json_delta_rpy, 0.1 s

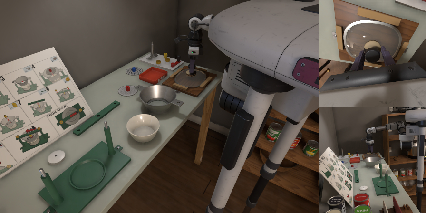R 642 -156 877, 0 0 -100, 74 -67 0, 47. Base. Camera -64 517 1360, 66 -44 -61, -56 -83 1

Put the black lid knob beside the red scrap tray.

{"arm": {"position": {"x": 0.4, "y": 0.1, "z": -0.1}, "rotation": {"roll": 0.1, "pitch": 0.1, "yaw": -0.1}, "grip": 0.26}}
